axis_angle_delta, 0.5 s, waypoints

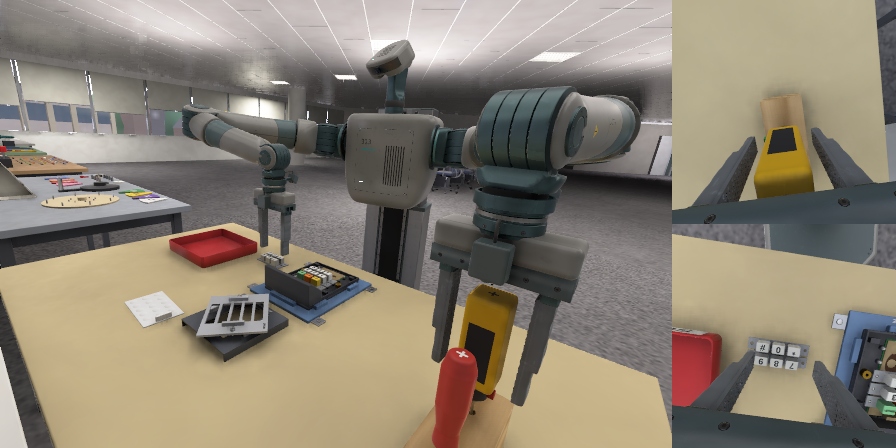R 422 -204 54, 0 0 -100, 20 98 0, 82. L 761 364 132, 0 0 -100, 25 97 0, 77. Base. Camera 1103 350 376, -85 -44 -27, -47 88 5

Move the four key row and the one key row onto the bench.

right position: 5.1 17.5 2.9; rotation: -0.39 0.05 0.92 0.6
left position: 0.0 0.1 -0.1; rotation: -0.99 0.11 0.02 0.1
